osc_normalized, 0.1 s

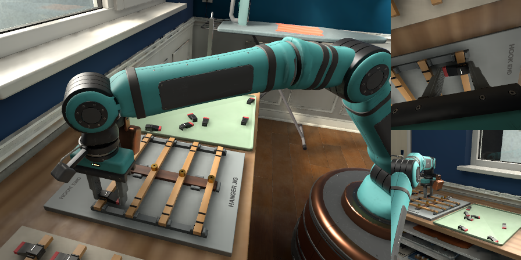R 946 400 39, 0 0 -100, 99 -13 0, 49. Base. Camera 738 764 467, 7 -83 -55, -99 -12 4

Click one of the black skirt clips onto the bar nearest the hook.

[-0.002, -0.001, -0.035, 0.000, 0.000, 0.000, 0.29, 0.000, 0.000, 0.000]
